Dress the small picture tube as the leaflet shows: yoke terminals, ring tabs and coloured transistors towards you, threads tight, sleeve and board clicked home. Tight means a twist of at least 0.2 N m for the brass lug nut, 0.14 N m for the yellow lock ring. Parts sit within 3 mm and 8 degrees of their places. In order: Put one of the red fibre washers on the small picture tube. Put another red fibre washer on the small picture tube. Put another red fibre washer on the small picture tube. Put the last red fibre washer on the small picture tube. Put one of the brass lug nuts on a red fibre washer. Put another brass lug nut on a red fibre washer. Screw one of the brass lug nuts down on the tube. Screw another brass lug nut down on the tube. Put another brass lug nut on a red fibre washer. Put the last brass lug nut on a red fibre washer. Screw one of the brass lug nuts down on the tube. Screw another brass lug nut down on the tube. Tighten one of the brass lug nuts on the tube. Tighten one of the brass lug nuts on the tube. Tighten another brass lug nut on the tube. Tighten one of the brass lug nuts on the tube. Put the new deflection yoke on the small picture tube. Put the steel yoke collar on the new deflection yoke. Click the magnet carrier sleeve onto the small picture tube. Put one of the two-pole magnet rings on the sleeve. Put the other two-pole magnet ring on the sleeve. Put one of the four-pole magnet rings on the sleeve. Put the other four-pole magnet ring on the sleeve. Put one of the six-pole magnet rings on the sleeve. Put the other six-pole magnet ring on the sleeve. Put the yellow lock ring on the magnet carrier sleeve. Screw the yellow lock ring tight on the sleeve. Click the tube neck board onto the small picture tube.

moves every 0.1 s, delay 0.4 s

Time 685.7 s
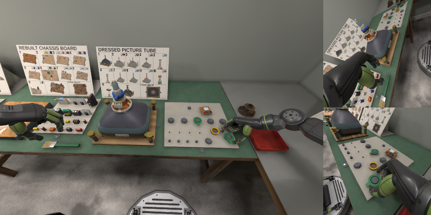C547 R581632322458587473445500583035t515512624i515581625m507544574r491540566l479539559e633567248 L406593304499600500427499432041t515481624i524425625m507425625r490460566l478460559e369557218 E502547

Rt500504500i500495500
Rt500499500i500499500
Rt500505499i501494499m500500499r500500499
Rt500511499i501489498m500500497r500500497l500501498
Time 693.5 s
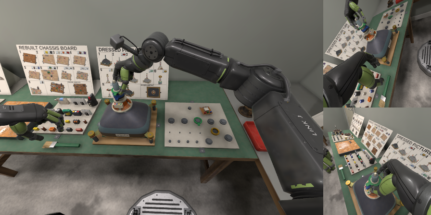C547 R458578344458586470441500581025t515519624i515572625m507545562r489543556l478542551e564552312 L406593304499600500427499432041t515481624i524425625m507425625r490460566l478460559e369557218 E502547

hold
hold
hold
Rt500505499i501495499
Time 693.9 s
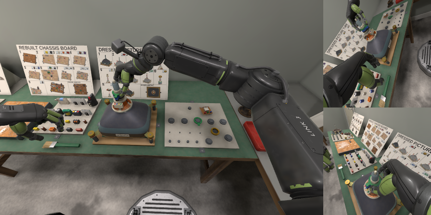C547 R458581344458586470441500581025t515519624i515571625m507545562r489543556l478542551e564553312 L406593304499600500427499432041t515481624i524425625m507425625r490460566l478460559e369557218 E502547

Rt500499500i500499500
Rt500498500i500502500
Rt500496500i500504500
Rt500494500i500509500m500499503r500499502l500499501
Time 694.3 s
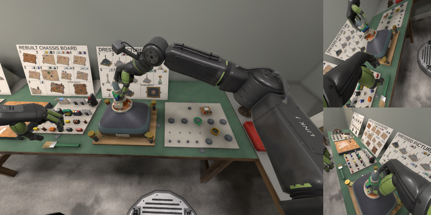C547 R458581344458586470441500581025t515519624i515571625m507545562r489543556l478542551e564554312 L406593304499600500427499432041t515481624i524425625m507425625r490460566l478460559e369557218 E502547

Rm500498507r501497503l501498505
Rt500499500i500504500m500499509r500499505l500499503
Rr500499503l501499505
R504496502t500498500i500503500m499501505r500501505l501499504
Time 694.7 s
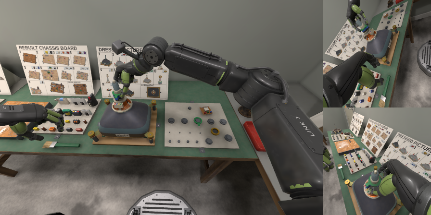C547 R458581344458586470441500581030t515515624i515575626m507545562r489543556l478542551e564554312 L406593304499600500427499432041t515481624i524425625m507425625r490460566l478460559e369557218 E502547

R510493506t500498500r500499505
R518490510l500499502
R525488514m500500501r500500502l500500501
R532492513500497500500r500500501l500500501
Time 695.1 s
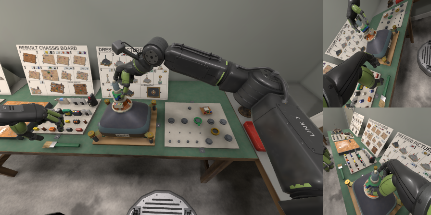C547 R458581344458586470441500580035t515513624i515581626m507543571r490541561l478540556e564554312 L406593304499600500427499432041t515481624i524425625m507425625r490460566l478460559e369557218 E502547

R539502509500493500500r500500501e523506496
R544511504500490500500
R547518500500488500500
R548522498500487499500
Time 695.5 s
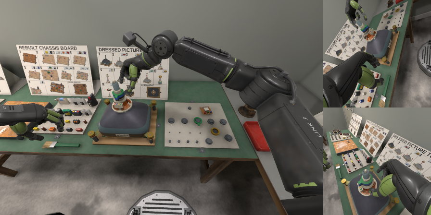C547 R467577349458586470440500580038t515511624i515583626m506544574r490540565l478539559e568553312 L406593304499600500427499432041t515481624i524425625m507425625r490460566l478460559e369557218 E502547

R548522498500487499500
R548522498500487500500
R547522497501487500500
R548522497501487499500e519510490
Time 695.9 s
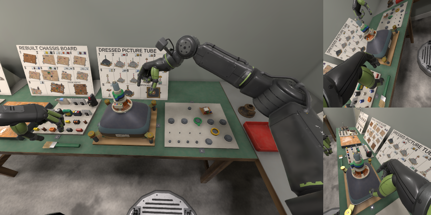C547 R486584350464586464429500570038t515510624i515583626m506544574r490540566l478539560e580559309 L406594304499600500427499432041t515481624i524425625m507425625r490460566l478460559e369557218 E502547

R548522498500487499500
R547522498500486500500
R547522497500485500500
R546524497500486499500
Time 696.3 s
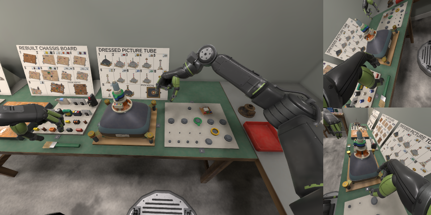C547 R509595349473586458415500553038t515510624i515583626m506544574r490540566l479539560e592568303 L406594304499600500427499432041t515481624i524425625m507425625r490460566l478460559e369557218 E502547

R544526498500489499500
R539528498500493500500
R534530498e509509491
R528528498e508508492
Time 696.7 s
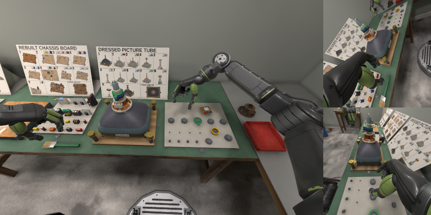C547 R527603348481586453407500537038t515510624i515583626m506544574r490540566l479539560e596572300 L406593304499600500427499432041t515481624i524425625m507425625r490460566l478460559e369557218 E502547

R521525498e505507494
R514519499
R508514499
R503509499
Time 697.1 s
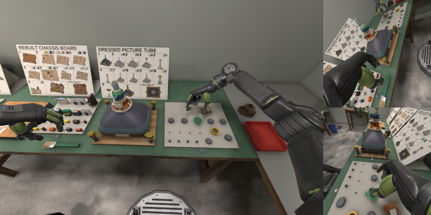C547 R543616347485586452404500529038t515510624i515583626m506544574r490540566l478539560e599576297 L406593304499600500427499432041t515481624i524425625m507425625r490460566l478460559e369557218 E502547

R501505500
hold
R501500499
hold
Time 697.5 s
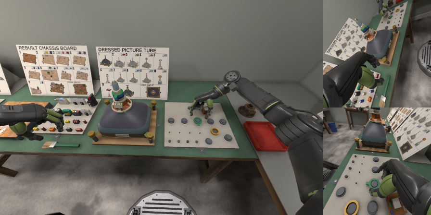C547 R548625347485586452404500529038t515510624i515583626m506544574r490540566l479539560e600579295 L406593304499600500427499432041t515481624i524425625m507425625r490460566l478460559e369557218 E502547

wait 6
R500506500501500500500
R500513500
R500515499
R501512500
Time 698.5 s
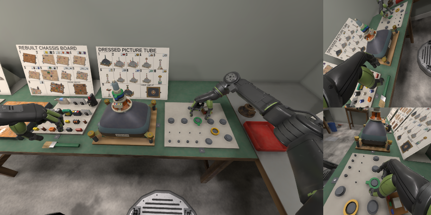C547 R549625347486586452404500529038t515510624i515583626m506544574r490540566l479539560e600579295 L406593304499600500427499432041t515481624i524425625m507425625r490460566l478460559e369557218 E502547

R501508500
R501503499t500505500i500495500
R500501499
Rt500505500
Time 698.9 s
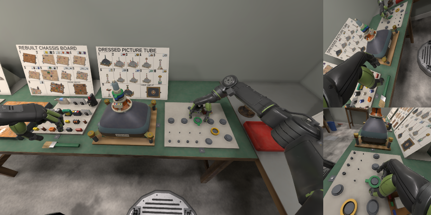C547 R548631347486587452404500529038t515510624i515583626m506544574r490540566l479539560e599582295 L406593304499600500427499432041t515481624i524425625m507425625r490460566l478460559e369557218 E502547

Rt500504500i500495500
R501500500t500503500i500495500
Rt500503500i500494500
Rt500504500i500494500
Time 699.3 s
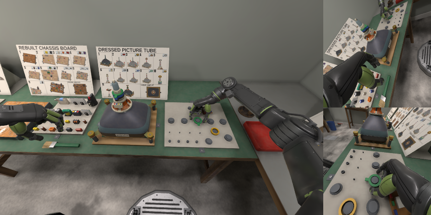C547 R548632347486587452404500529032t515515624i515579626m506544574r490540566l479539560e598583295 L406593304499600500427499432041t515481624i524425625m507425625r490460566l478460559e369557218 E502547

Ri500494500
Rt500501500i500498500
Rt500506499i501493498m500500499r500500499l500500499
Rt501512498i502488497m500500497r500500497l501500497
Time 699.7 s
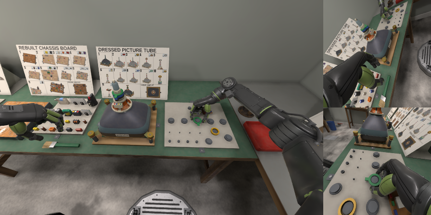C547 R548633347486587452404500529026t515518624i515574626m506544574r490540566l479539560e598583295 L406593304499600500427499432041t515481624i524425625m507425625r490460566l478460559e369557218 E502547

R501498499t501514498i502486497
R501491499t500509499i500492499m500500497r500500497
R500482499t500504499i500496499m500500497r500500497l501500498
R499473499m500500497l500500498
R497466499m500500497r500501498
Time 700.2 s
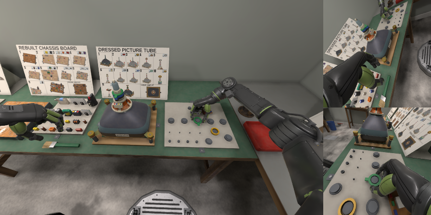C547 R548633347486587452404500529024t515518624i515571625m506544573r490540565l479539558e598583295 L406593304499600500427499432041t515481624i524425625m507425625r490460566l478460559e369557218 E502547

R489459498i500496500l500501499e504482504
R479457498r500501499l500501499
R469459498t501506499i501495499r500501499
R462463497t501504500i501496499
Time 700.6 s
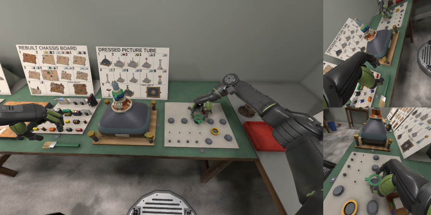C547 R548626347486587453404500529025t515518624i515572625m506544569r490540561l479539555e600580295 L406593304499600500427499432041t515481624i524425625m507425625r490460566l478460559e369557218 E502547

R460466497
R459467498t500504500
R459467498t500505499i500495499e480483514
R459467497t500504500i500496500
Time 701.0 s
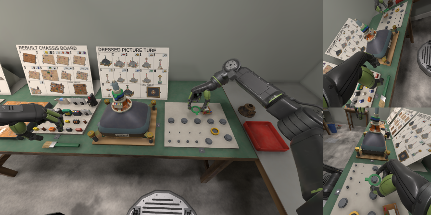C547 R539608347486587453404500529025t515518624i515572626m506544567r490541560l479540554e599573298 L406593304499600500427499432041t515481624i524425625m507425625r490460566l478460559e369557218 E502547

R459467497
R459467497m500500501r500500501
R459467497
R459467497
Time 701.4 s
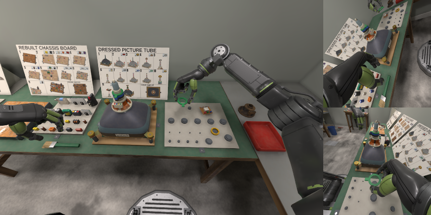C547 R521594346486587452404500529025t515518624i515572625m506544567r490542560l479540554e592567303 L406593304499600500427499432041t515481624i524425625m507425625r490460566l478460559e369557218 E502547

R458469497e466476509
R457471497
R455475497500500500500
R453480497t500505499
